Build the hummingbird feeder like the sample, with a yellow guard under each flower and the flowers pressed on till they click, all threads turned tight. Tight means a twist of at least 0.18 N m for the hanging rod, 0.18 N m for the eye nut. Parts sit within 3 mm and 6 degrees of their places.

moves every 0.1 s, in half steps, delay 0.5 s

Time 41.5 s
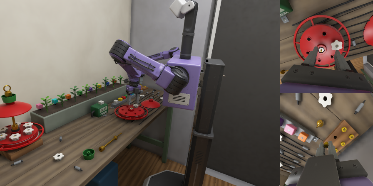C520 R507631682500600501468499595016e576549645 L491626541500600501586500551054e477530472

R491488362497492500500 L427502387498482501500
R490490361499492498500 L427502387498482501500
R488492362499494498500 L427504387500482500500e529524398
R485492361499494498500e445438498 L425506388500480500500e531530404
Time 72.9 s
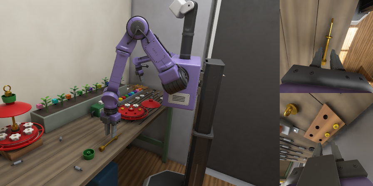C520 R513631703530595509470501595031e554555641 L467636457500600500588500452028e496503456

R500560500
R500570500
R498550501
R497526500
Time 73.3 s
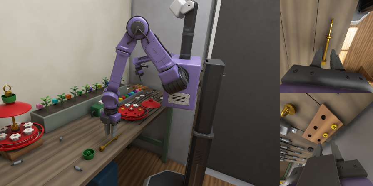C520 R512632704530595509470500595031e552556641 L467636457500600500588500452028e496503456

R499510498501500502469
hold
R500500500500502500500
R500500500500502500500
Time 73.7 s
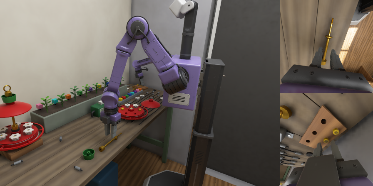C520 R512640704530595509470500595031e549561640 L467636457500600500588500452028e496503456

hold
R500500500
hold
hold
